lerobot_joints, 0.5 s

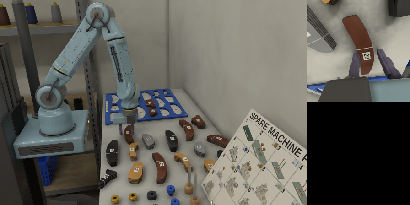R joints 2 33 -17 136 33 18 34, 396 -98 805, 0 0 -100, -100 3 0, 40. Torso joints 469. Base. Camera 350 -1164 1367, 13 92 -37, 99 -15 -3
{"j1.pos": 2.2, "j2.pos": 32.6, "j3.pos": -17.1, "j4.pos": 136.3, "j5.pos": 32.9, "j6.pos": 17.8, "j7.pos": 34.1, "grip.pos": 56, "t1.pos": 468.5, "forward.pos": 0.0, "left.pos": 0.0, "turn_left.pos": 0.0}

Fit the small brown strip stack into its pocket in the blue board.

{"j1.pos": 2.2, "j2.pos": 32.7, "j3.pos": -17.1, "j4.pos": 136.3, "j5.pos": 33.0, "j6.pos": 17.8, "j7.pos": 34.2, "grip.pos": 28, "t1.pos": 468.5, "forward.pos": 0.0, "left.pos": -0.1, "turn_left.pos": 0.0}
